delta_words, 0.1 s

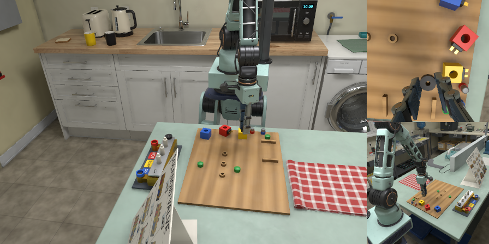R 203 618 978, 0 100 -1, -14 1 99, 27. Base. Camera 709, -3 51 86, 100 5 0

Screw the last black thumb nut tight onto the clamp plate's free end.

R left 32 up 5 near 20 ccw 21 close 27 B500500500
